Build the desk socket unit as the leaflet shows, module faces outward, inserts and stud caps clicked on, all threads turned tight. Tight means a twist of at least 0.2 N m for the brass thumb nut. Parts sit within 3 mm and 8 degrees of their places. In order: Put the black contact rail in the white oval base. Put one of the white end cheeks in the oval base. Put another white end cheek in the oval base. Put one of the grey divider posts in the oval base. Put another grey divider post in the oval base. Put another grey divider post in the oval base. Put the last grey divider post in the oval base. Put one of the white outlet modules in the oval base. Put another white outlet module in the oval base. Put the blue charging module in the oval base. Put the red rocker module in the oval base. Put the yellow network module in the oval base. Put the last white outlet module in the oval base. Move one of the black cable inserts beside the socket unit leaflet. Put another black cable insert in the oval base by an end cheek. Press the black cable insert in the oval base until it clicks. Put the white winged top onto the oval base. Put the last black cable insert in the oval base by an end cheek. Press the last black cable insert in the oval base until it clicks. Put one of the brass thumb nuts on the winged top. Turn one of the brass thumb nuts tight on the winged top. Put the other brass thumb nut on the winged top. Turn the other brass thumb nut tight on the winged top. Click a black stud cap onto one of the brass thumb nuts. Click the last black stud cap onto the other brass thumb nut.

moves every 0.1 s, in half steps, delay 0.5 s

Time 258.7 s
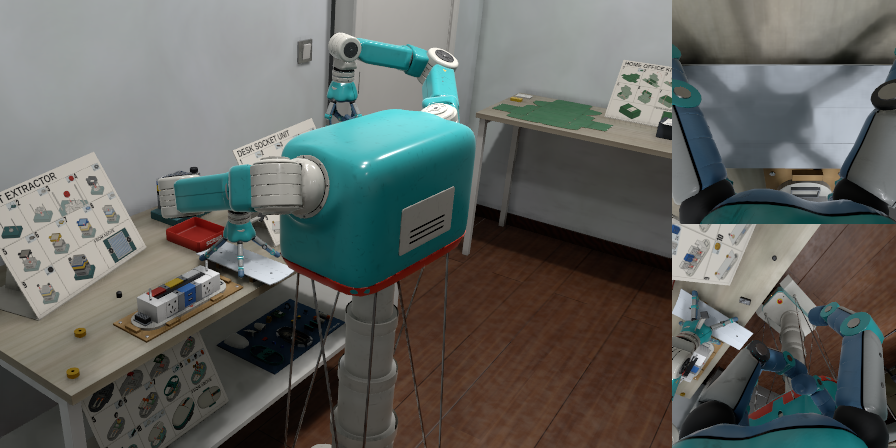C525 R506639717500600500576500435000t500518598i538500623m500519587r462500623e572602742 L441724675499600501599500517126t500601604i598500607m500402607r402500607e419650609

Rt500505491 Lt500496503r495500494
Lt500496503
Rt500505492 Lt500499500i500500499m500500499r501500501
Lt500496502i496500505m500504505r505500506
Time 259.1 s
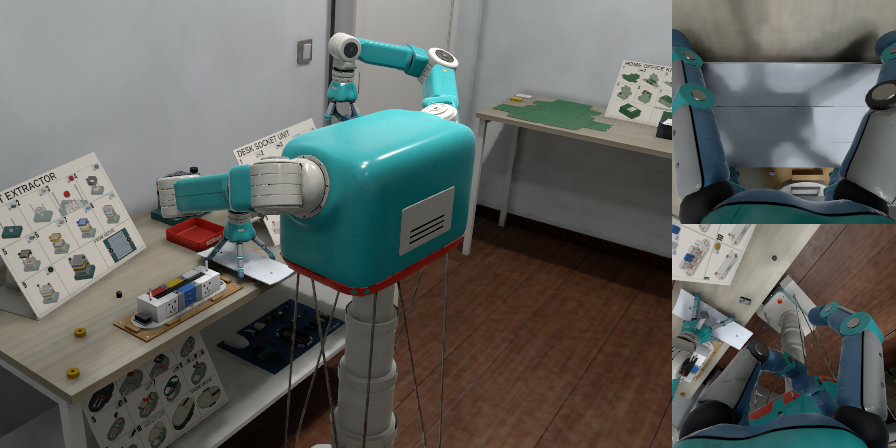C525 R506639717500600500576500435000t500518598i538500623m500519587r462500623e572602742 L441724675499600501599500517126t500588613i592500612m500408612r406500611e419650609

Rt500504491 Lt500490504i489500510m500511510r511500510
Lt500485507i485500513m500515513r516500514
Lt500487505i487500511m500514511r514500511
Lt500487505i484500510m500516510r517500511
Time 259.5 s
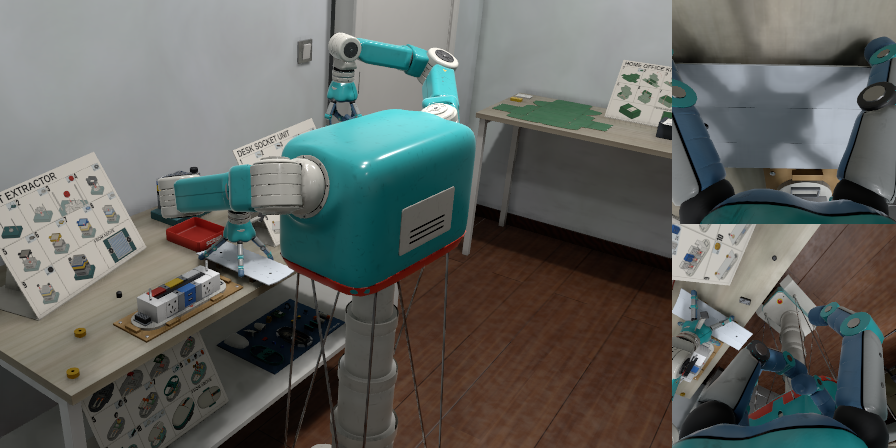C525 R506639717500600500576500435000t500518598i538500623m500519587r462500623e572602742 L441724675500600501599500517126t500583617i603500601m500397601r397500601e419650609

Li487500507m500512507
Rt500505492 Lt500488504
Li494500503m500509505
Rt500505491
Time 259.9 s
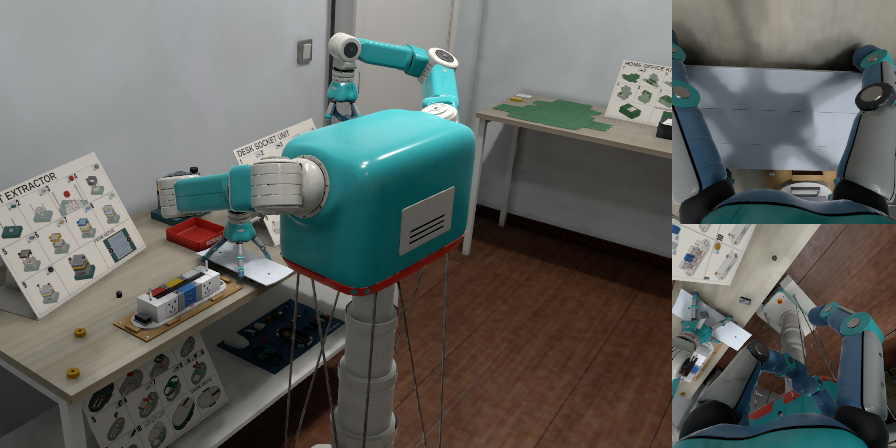C525 R506639717500600500576500435000t500518598i538500623m500519587r462500623e572602742 L441724675500600501599500517126t500575620i594500611m500406611r405500610e419650609

Rt500504491
hold
Li495501503m499509506
Lt499488504i495501503m498509506r515501510
Rt500504492 Lt499488504i494501503m498509505r515501509
Lt499488504i494501503m498509505r515501509
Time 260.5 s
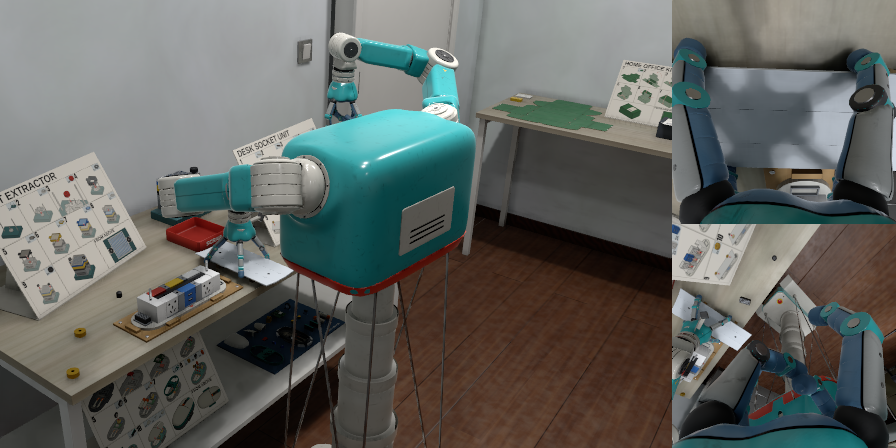C525 R507639717500600500576500435000t500518599i538500623m500520587r462500623e572602742 L441724675499600500599500517126t500573622i583500618m500412614r407500611e419650610

Rt500504491 Lt499488504i494501503m498509505r515501509
L500492500t499488504i495501503m498508505r515501509
L499470498t499488504i495501503m497508505r515501510
Rt500505491 L494446487501492502500t499488504i494502503m497508505r514501509
L483428457500476500500t500513495i506500496m500499499r501500500
Rt500505492 L469420427500462500500i502500498m500502500r500500499
L464428416500456500500m500501500r500500499
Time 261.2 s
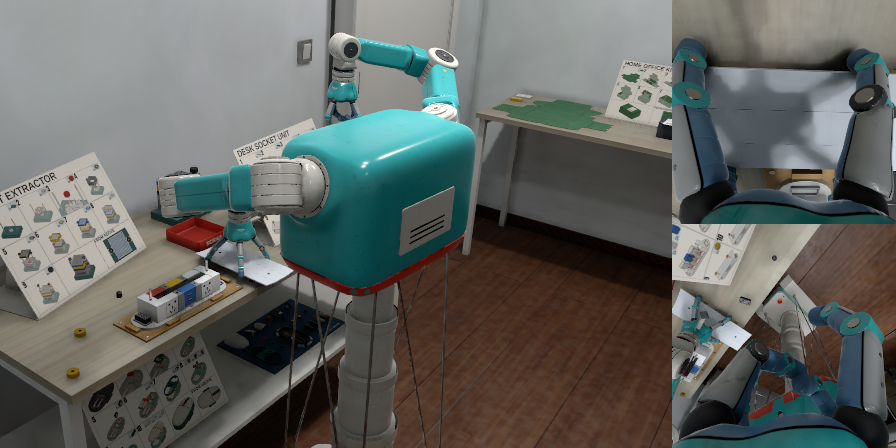C525 R507639717500600500576500435000t500518598i538500623m500519587r462500623e572602742 L441724675500600500599500517126t500573622i583500618m500411614r407500611e419650610

Rt500504491 L480458449499472498500
L495488484
hold
hold
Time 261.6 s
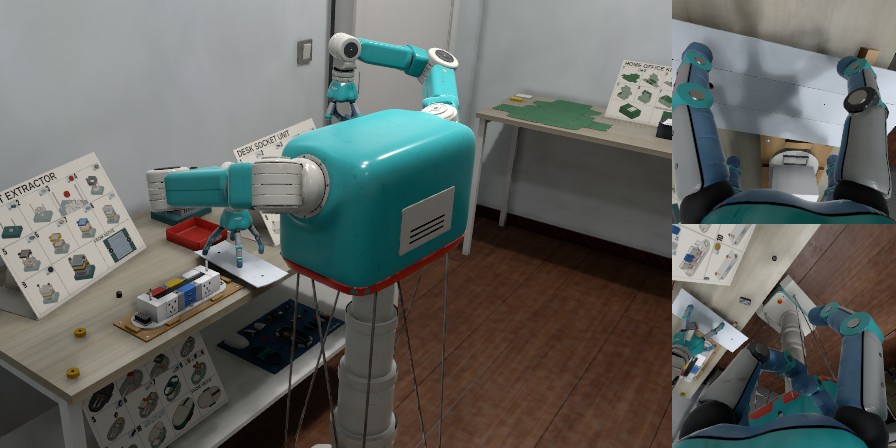C525 R507639717500600500576500435000t500518598i538500623m500519587r462500623e572602742 L438712669499600501596501528126t500571623i581500619m500417617r418500618e414645606

hold
Rt500505492 L520496509500518500500t500508495i508500495m500493495r492500495
L539498521500538500500t500516488i517500489m500484489r483500489
Rt500505491 L553502528500550500500t500518486i519500486m500482486r481500486
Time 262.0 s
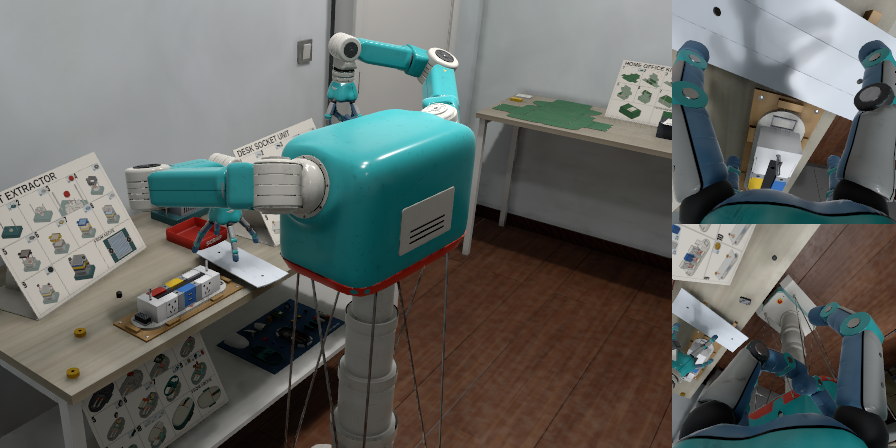C525 R507639717500600500576500435000t500518598i538500623m500519587r462500623e572602742 L434705661500600500590500544126t500581619i581500618m500419618r420500618e406640595

Rt500504491 L556508529500552500500m500487490
L539520518500536500500
L516528507500518500500m500495496
L504520500
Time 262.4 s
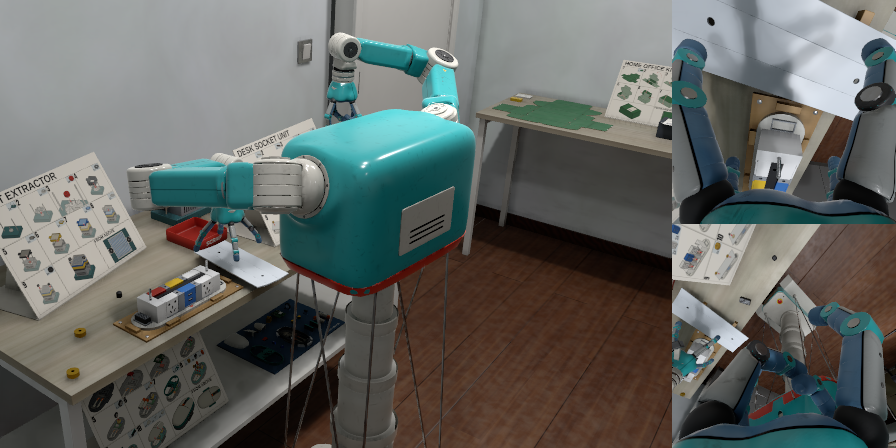C525 R506639716500600500576500435000t500518599i538500623m500519587r462500623e572602742 L437705662500600500594500535126t500585616i584500616m500416616r416500616e407640596

Rt500504492 L502506499
hold
Rt500505491
L499502498502500499500
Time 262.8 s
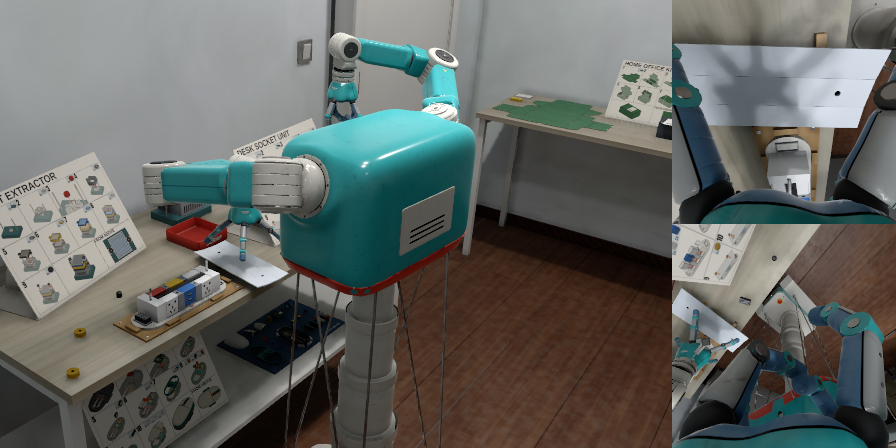C525 R507639717500600500576500435000t500518598i538500623m500519587r462500623e572602742 L446708667500600500600500505126t500600604i600500605m500401606r403500607e412641605

L499518498
L498536497504500500500
Rt500504492 L499548498
L501550497
L502538499
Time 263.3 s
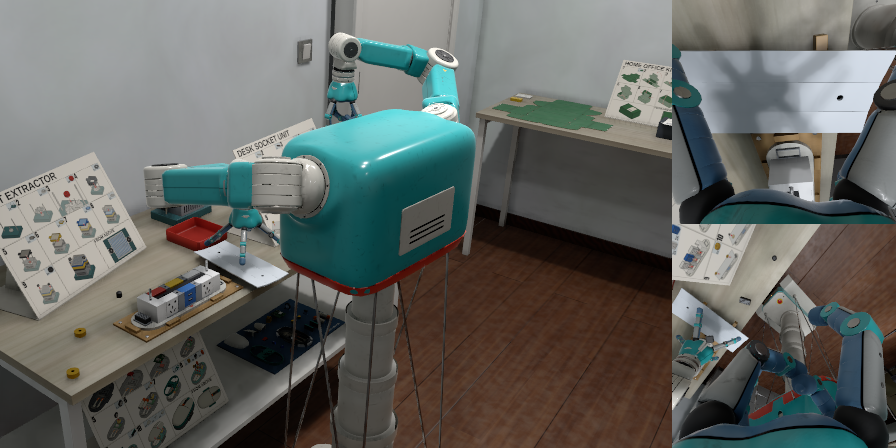C525 R507639717500600500576500435000t500518599i538500623m500519587r462500623e572602742 L446710667500600500600500504126t500600604i600500605m500399604r403500607e412642605

Rt500504491 L503522501
L500508500
hold
hold
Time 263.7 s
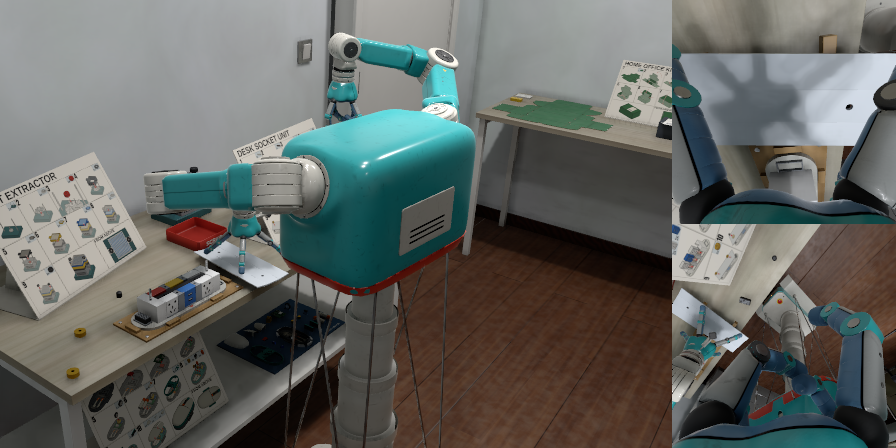C525 R506639717500600500576500435000t500518599i538500623m500519587r462500623e572602742 L446718667501600502600499504126t500600604i600500605m500399604r403500607e413647604

L502498499
Rt500504492 Lt500495503i500500499m500502502r505500504
Lt500488510i492500506m500510508r513500509
Rt500504491 Lt500488509i493500505m500510507
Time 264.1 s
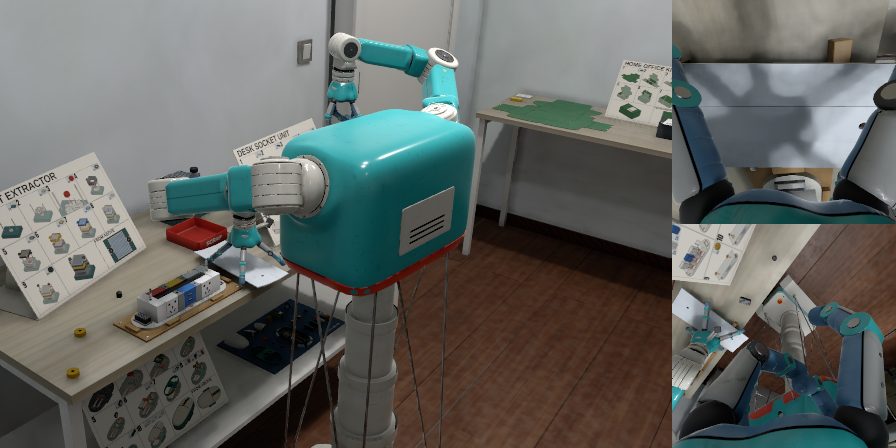C525 R506639717500600500576500435000t500518598i538500623m500519587r462500623e572602742 L446724667501600502600499504126t500600604i600500605m500399604r403500607e415650604

Lt500491507i496500502m500510507r511500507
Lt500495504i501500498m500510507
Lt500497502m500510507r501500501
Lt500495502i512500489m500501500r505500502
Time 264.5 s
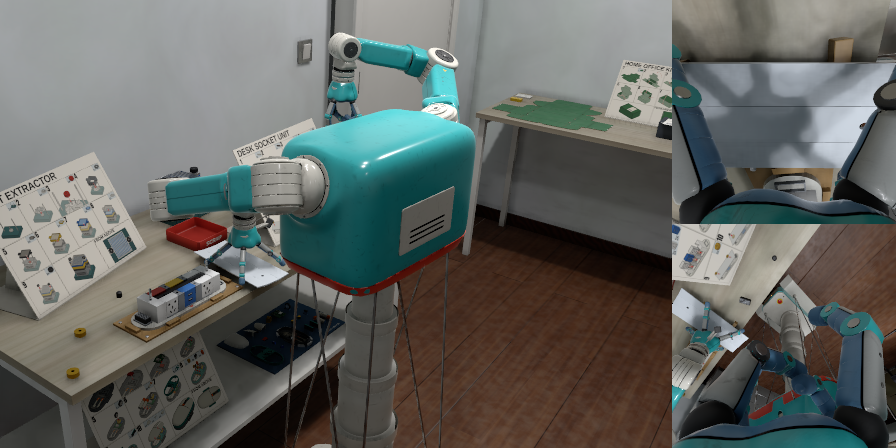C525 R506639717500600500576500435000t500518598i538500623m500519587r462500623e572602742 L446724667500600502600499504126t500599605i600500605m500399604r404500608e415650604

Rt500505492 Lt500489505i505500496m500506503r515500507
Lt500484507i495500503m500514506r525500509
Rt500505491 Lt500483508i490500508m500518508r526500509
Li491500507m500514506
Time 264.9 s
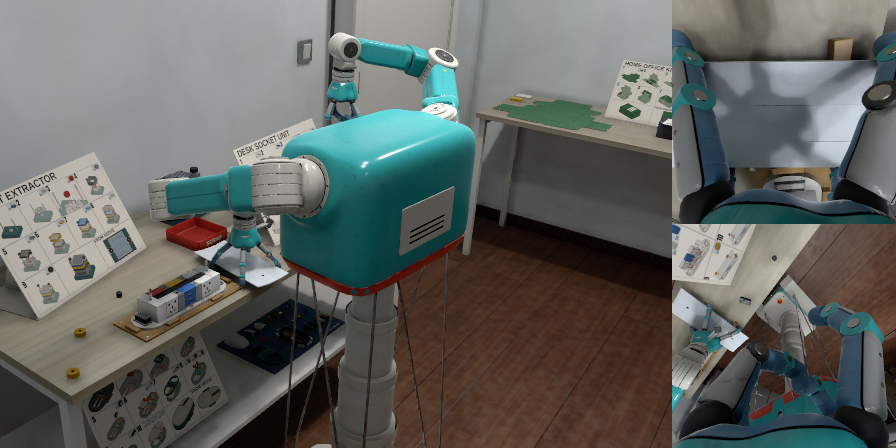C525 R506639717500600500576500435000t500517598i538500623m500519587r462500623e572602742 L446724667501600502600499504126t500588614i590500614m500412613r415500616e415650604

Rt500504491 Lm500508503r523501508
Lm500506503r522501508
Rt500504492 Li494501504r522502508
Li494501504r522502508
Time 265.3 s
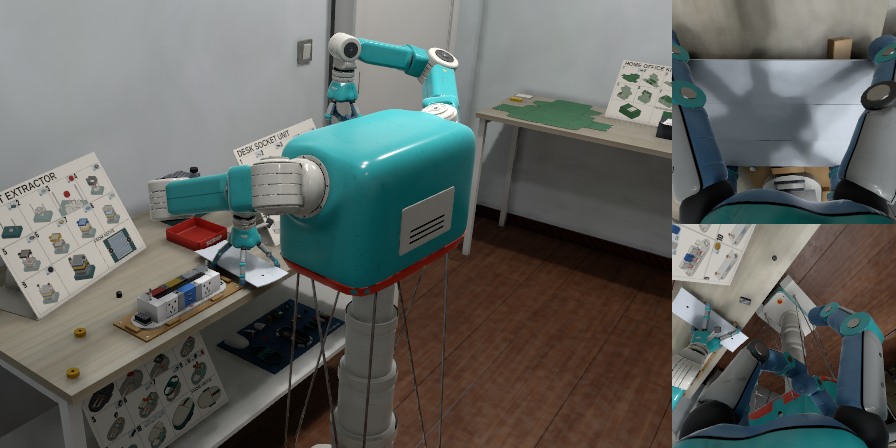C525 R507639717500600500576500435000t500518599i538500623m500519587r462500623e572602742 L446724667501600502600499504126t500585615i594500610m500417617r418500617e414650604

Lt500483508i494502504m500506503r522502508
Rt500504491 Li494502504r522503508
Li494502504m500506502r523503508
Lt500482508i494503504r523503508
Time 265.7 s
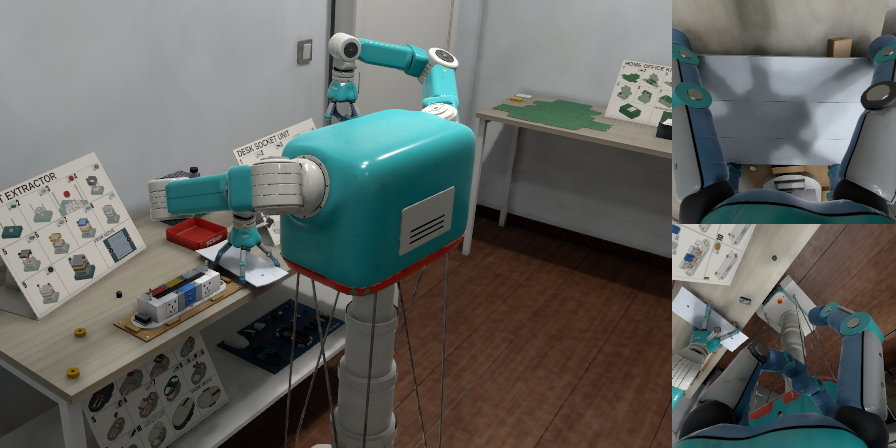C525 R507639717500600500576500435000t500518598i538500623m500519587r462500623e572602742 L446724667501600502600499504126t500586615i591500613m500421619r420500618e414650604

Li494503504m499505502r523504508
L499492498i494503504m499505502r523504508
Rt500505492 L499484498i494503504m499505502r523505508
L500472500i494504504m499504502r523505508
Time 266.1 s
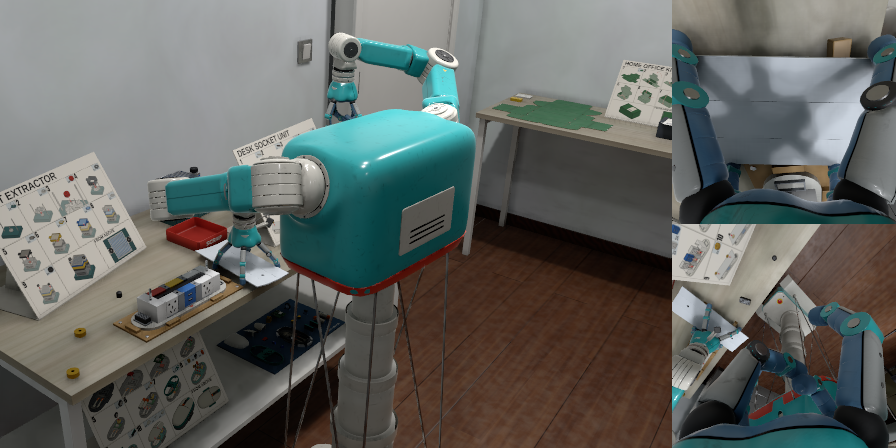C525 R507639717500600500576500435000t500518598i538500623m500519587r462500623e572602742 L446724667501600502600499504126t500585615i590500614m500420618r420500618e414650604

Rt500505491 L503462501i494504504m499504502r523505508
Rt500504491 L502450499i494504504m499504502r523505508
L502444499i494504504m499504502r523505508
L500460500t499482508i495504504m499503502r524506508
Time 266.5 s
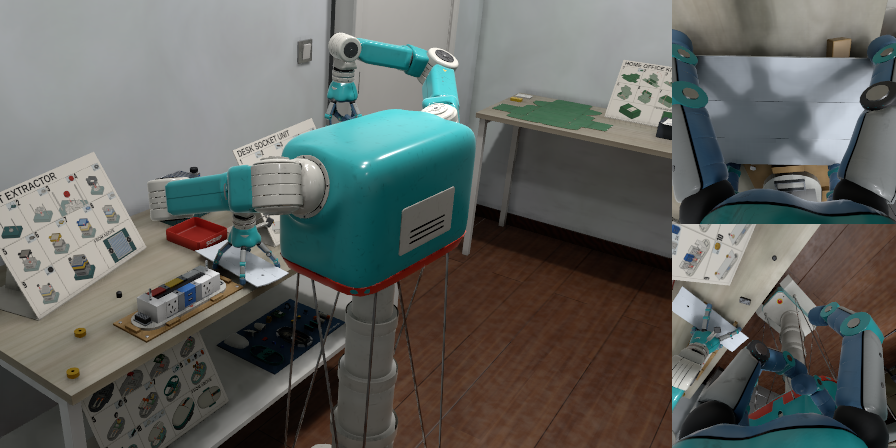C525 R506639717500600500576500435000t500518598i538500623m500519587r462500623e572602742 L446723667501600502600499504126t500585615i590500614m500421618r420500618e414650604

Li495505504m499503501r524506508
Rt500504492 Lt499481508i495505504m499503501r524506508
Lt499481508m499503501r524507508
Rt500505491 L503498501i498500501m500513505r523507507
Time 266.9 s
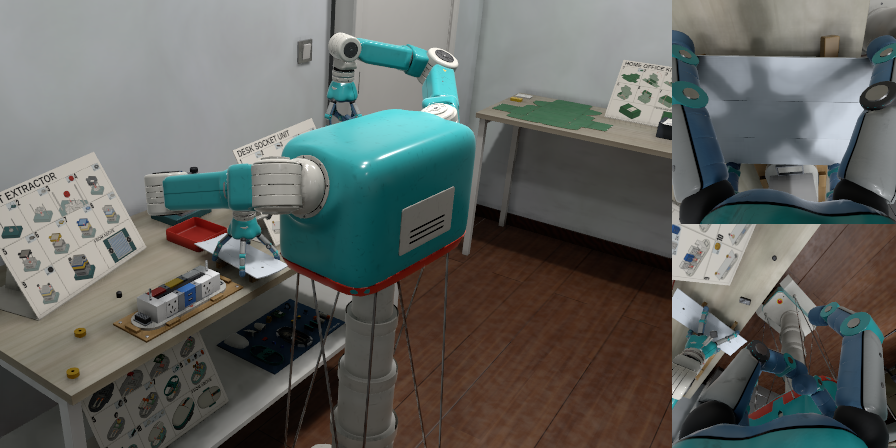C525 R506639717500600500576500435000t500518599i538500623m500520587r462500623e572602742 L446716667501600502600499504126t500585615i589500614m500420618r420500618e413646604

L508502505502494503500r523507508
L515506509506490506500t499482507i499500500r523507507
L519508512507488507500r523507507
Rt500504492 L517510513507486507500m500503501r523507508
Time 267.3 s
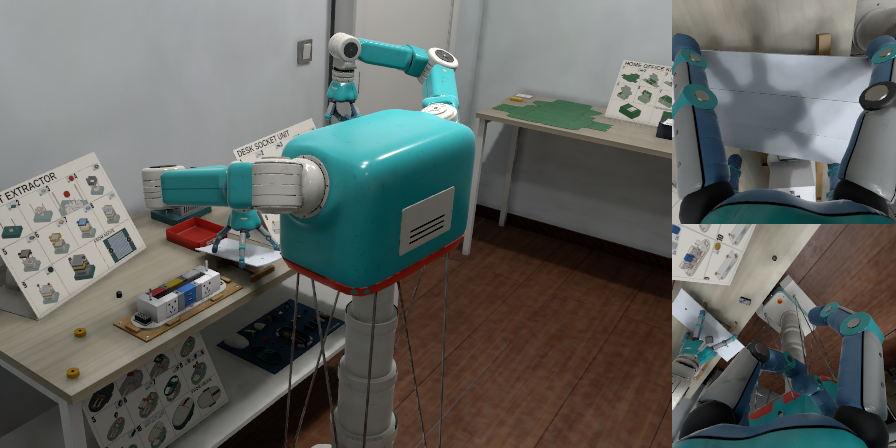C525 R506639717500600500576500435000t500518598i538500623m500519587r462500623e572602742 L446711667500600502600499504126t500584616i586500617m500422619r420500618e412643604

L517510513507486507500i503500498r524507508
L516510511507488507500r524507508
Rt500504491 L511512507r525507508
L504516502r525507508
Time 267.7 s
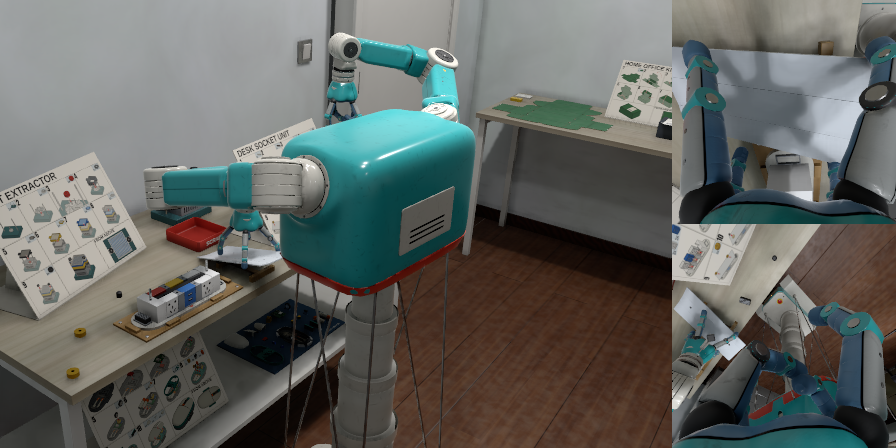C525 R506639717500600500576500435000t500518599i538500623m500519587r462500623e572602742 L447712668498600504600501508126t500584616i581500620m500433623r420500618e413644605

L502518499r525507508
L501518497r525507508
L502512499r525507508
Rt500504492 L500508500t499484507m500499500r524507508
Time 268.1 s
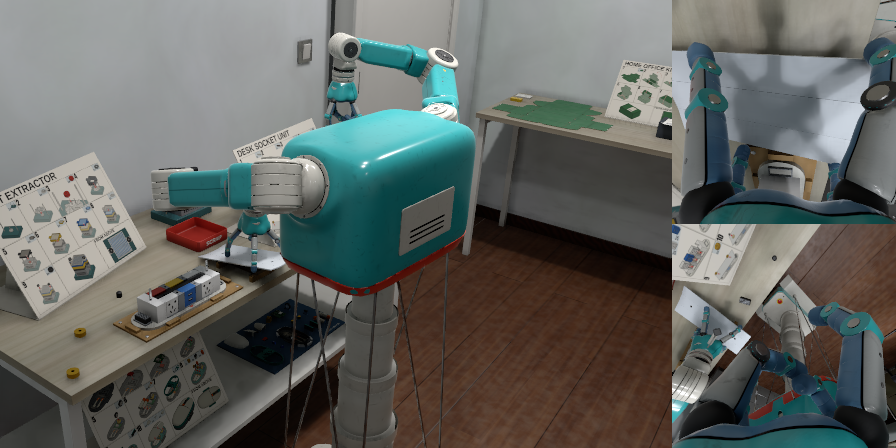C525 R506639717500600500576500435000t500518599i538500623m500519587r462500623e572602742 L450715671492599509598506518126t500583616i579500621m500436624r419500617e416646608

L499510498t499485507i505500497m500499500r522507508
Rt500504491 L499512498t499487506i507500496m500498500r521506508
Lt499490505i510500493m500494498r516506506
Lt499493503i513500491m500489496r511505505
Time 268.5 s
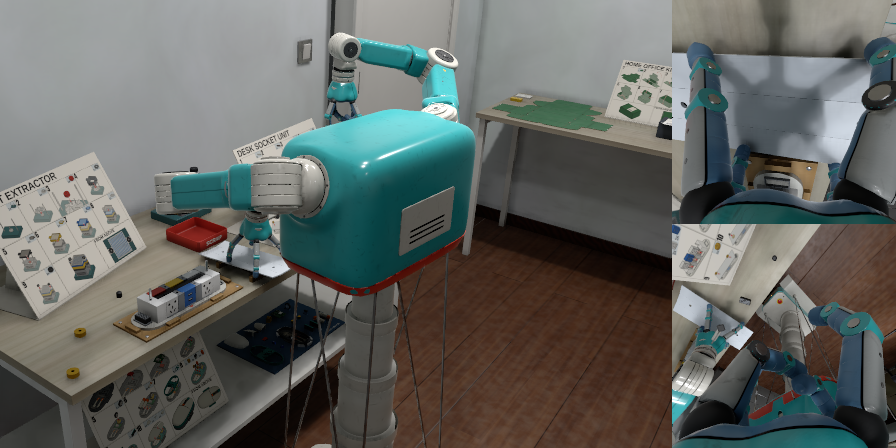C525 R506639717500600500576500435000t500518598i538500623m500519587r462500623e572602742 L451719672491599509598507518126t500583616i579500621m500436624r419500617e417648608

Lt499493503r511505505
Lt499493503i507500494m500496498r511504505
Rt500505492 Lt500494503i502500499m500502501r509503505
L501502497t500498501i498500501r503501501
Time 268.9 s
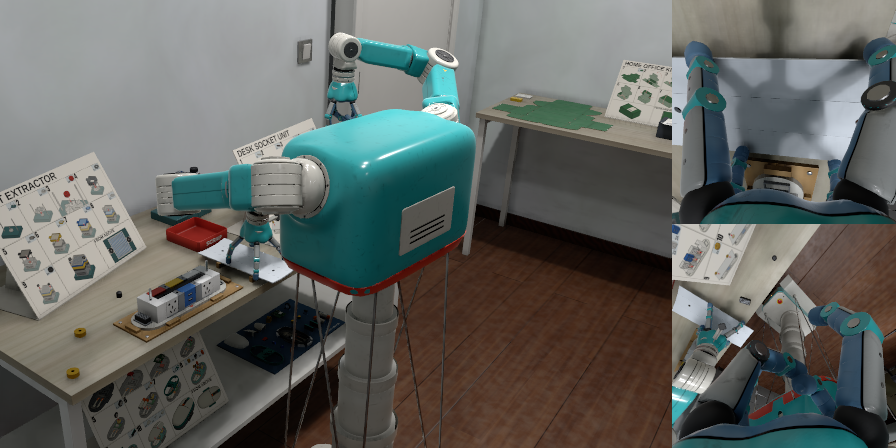C525 R507639716500600500576500435000t500518598i538500623m500519587r462500623e572602742 L451721672491599510598508518126t500583617i581500620m500434623r419500617e418649608

Rt500505491 Lt500501500i498500502m500501501r499500500
Lt500502499i500500501m500499500r498500498
Rt500504491 Lt500503498i502500498m500497500r497500498
Lt500503497i503500497m500496499r496500497
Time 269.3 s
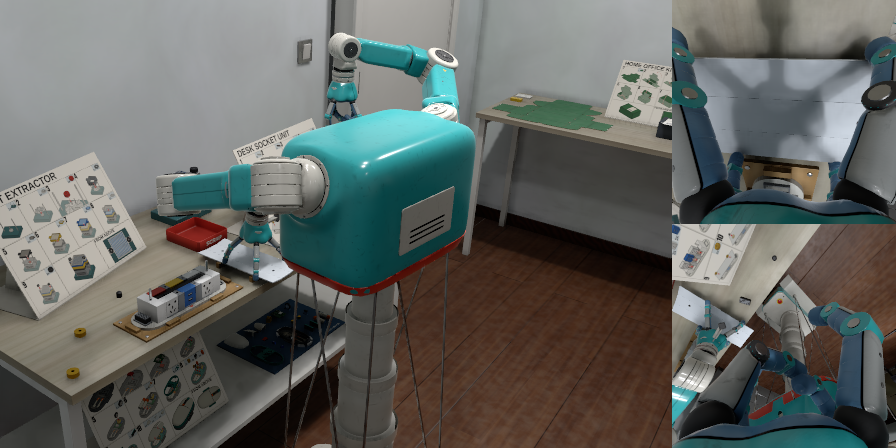C525 R506639717500600500576500435000t500517598i538500623m500519587r462500623e572602742 L451721672491599509598507518126t500584616i593500611m500424620r418500617e418649608

Rt500504492 Lt500512490i508500493m500481488r485500490
Lt500515488i511500489m500471476r483500487
Lt500510492i511500489m500473476r490500492
Rt500504491 Lt500504497i508500491m500489490
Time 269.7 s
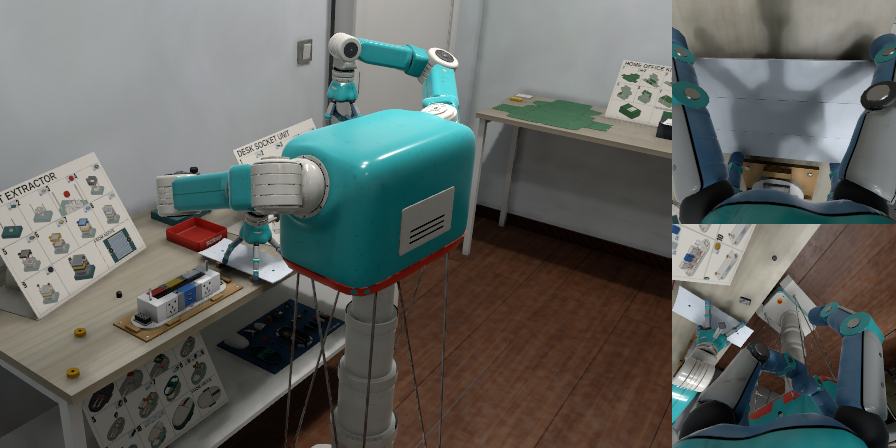C525 R506639717500600500576500435000t500518599i538500623m500519587r462500623e572602742 L451722672491599509598507518126t500587614i593500612m500425620r416500615e418649608

Li506500493m500501501
Lt500501499r498500498
L502496499m500502503
L502488499i501500498
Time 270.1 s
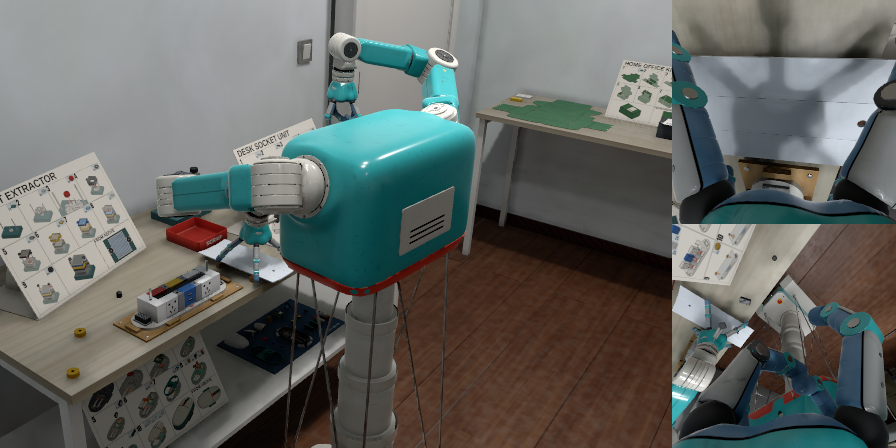C525 R506639717500600500576500435000t500518599i538500623m500519587r462500623e572602742 L451722672491599509598507518126t500598606i598500607m500401606r400500605e418649608

Rt500505492 L502478499i499500501
L500468500498504501500i498500502
Rt500505491 L500464500497512499500
L503466498496534498500
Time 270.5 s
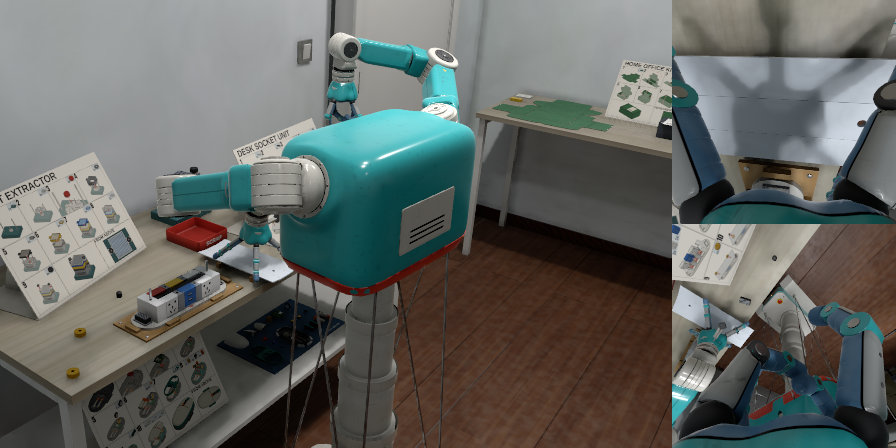C525 R506639717500600500576500435000t500517598i538500623m500519587r462500623e572602742 L451722672492599509598507518126t500600604i602500602m500399603r402500607e418649608

Rt500504491 L507472496493556497500i502500498
L508478495491566496500
Rt500504492 L510484496489566497500
L508486497489566497500
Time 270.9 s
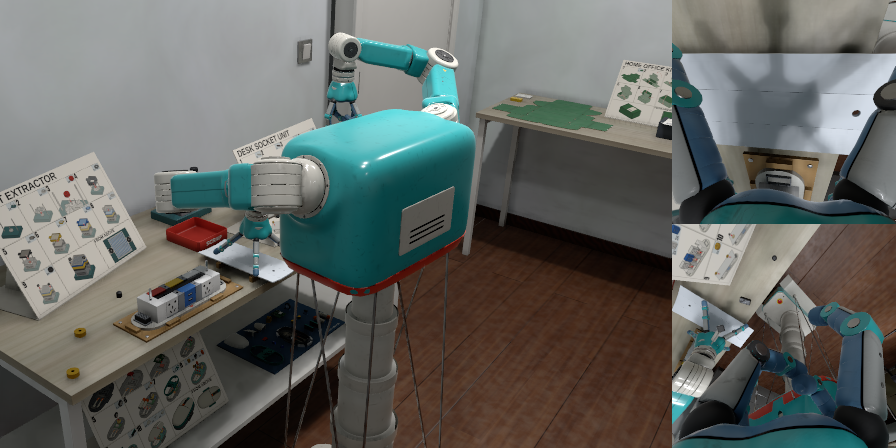C525 R506639717500600500576500435000t500518599i538500623m500519587r462500623e572602742 L451717672491599509599507516126t500600604i599500606m500401605r400500605e417647608

L508488497491562496500
Rt500504491 L505490497495538496500
hold
L502498499500502500500
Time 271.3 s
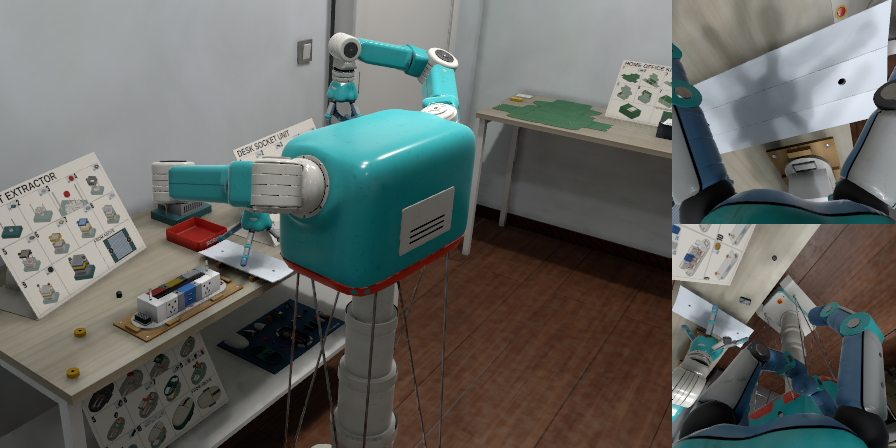C525 R506639717500600500576500435000t500518598i538500623m500519587r462500623e572602742 L452712671497600505597504475126t500600604i600500605m500401606r400500604e415642609

hold
Lt500495505
Rt500505492 Lt500492507i492500507m500500499r508500507
hold
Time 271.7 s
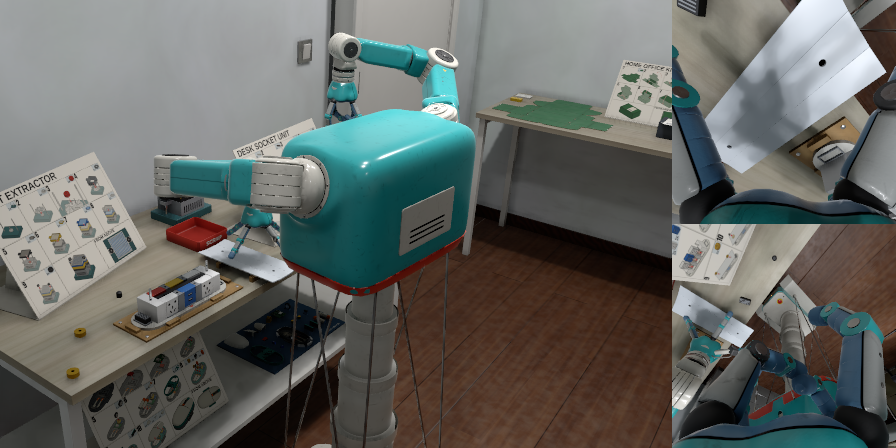C525 R506639717500600500576500435000t500518598i538500623m500519587r462500623e572602742 L453710670500600500582500443126t500600604i600500604m500401606r400500604e416639611

Rt500504491 Li492500507m500499499r508500507
Rt500504491 Li493500505m500497497r507500505
Lm500497497
Lm500499499r501500501
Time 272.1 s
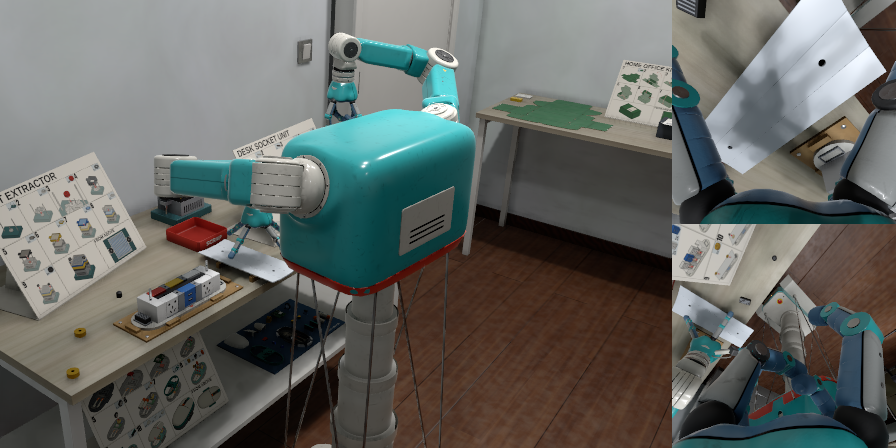C525 R506639717500600500576500435000t500518598i538500623m500519587r462500623e572602742 L454710670500600500582500442126t500598607i600500605m500401606r400500605e416639611

hold
Rt500505492
Lr499500500
Rt500504491 Li504500498
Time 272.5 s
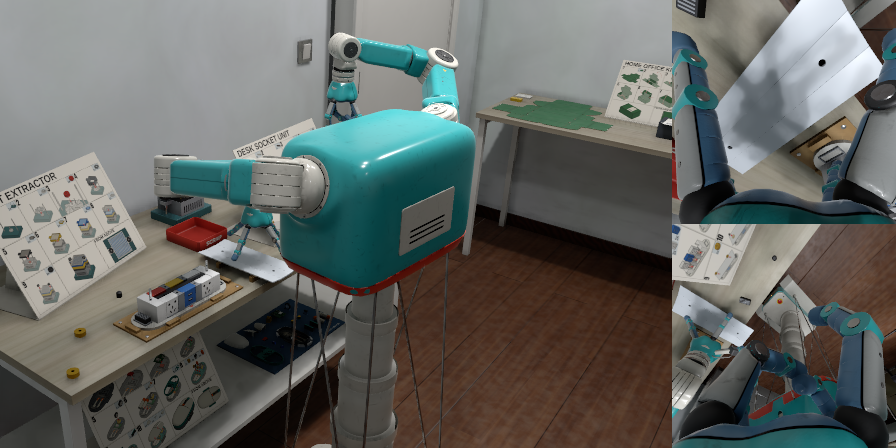C525 R506639717500600500576500435000t500518598i538500623m500519587r462500623e572602742 L454711670500600500582500442126t500592611i587500616m500401606r413500616e416639611

Rt500504491 Lr502500501
Li503500498r504500502
L500500500i497500502m500501501r507500504
L499520498502498499500i495500503r507500503
Rt500505492 L501540497i496500502r506500503
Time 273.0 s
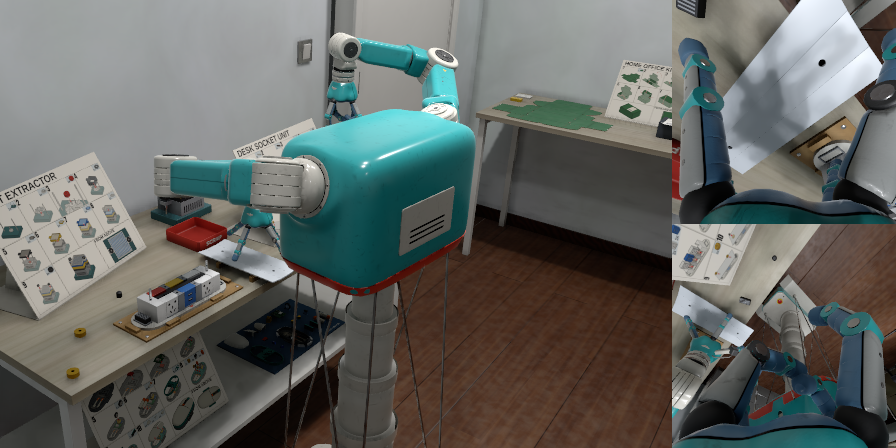C525 R506639717500600500576500435000t500518599i538500623m500519587r462500623e572602742 L454711670500600500582500442126t500592611i583500619m500401606r414500617e416639611

L502542496502498499500
Rt500504491 L502532499i497500501
Rt500504491 L499524498i495500502
L501516497
